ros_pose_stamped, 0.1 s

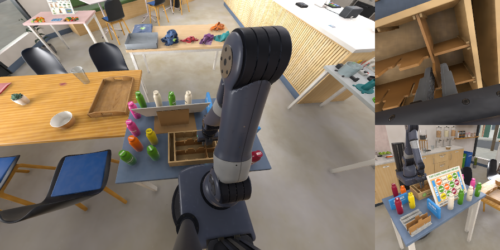R 306 7 921, 0 0 -100, -2 -100 0, 14. Base. Head -6 57. Camera 10 146 1602, 54 -6 -84, -11 -99 0
pose: {position: {x: 0.3063, y: 0.0070, z: 0.9209}, orientation: {x: -1.000, y: 0.010, z: -0.001, w: 0.000}}
gripper: {position: 0.0140}
base: {forward: 0.0000, left: 0.0000, turn_left: 0.000}
head: {pan: -0.108, tilt: 0.999}

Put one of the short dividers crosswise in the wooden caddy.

pose: {position: {x: 0.3060, y: 0.0068, z: 0.9208}, orientation: {x: -1.000, y: 0.010, z: -0.002, w: -0.001}}
gripper: {position: 0.0243}
base: {forward: 0.0001, left: -0.0001, turn_left: 0.000}
head: {pan: -0.109, tilt: 0.998}
